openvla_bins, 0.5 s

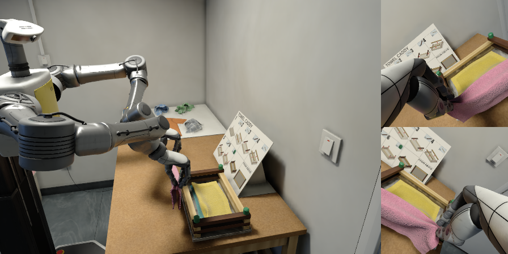R -40 198 958, 7 91 40, 98 -14 15, 1, tips 16 36 135, 23 54 135, 6 54 137, -11 52 132. L -77 123 1140, 7 91 40, -98 15 -15, 1, tips 16 -35 135, 27 -50 134, 8 -55 138, -11 -51 132. Base. Camera 771, -2 -92 -39

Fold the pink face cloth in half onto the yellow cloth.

170 125 129 129 131 121 1 128 128 128 128 128 128 128 128 128 128 128 128 170 125 129 130 131 121 0 128 128 128 128 128 128 128 128 128 128 128 128 128 128 128
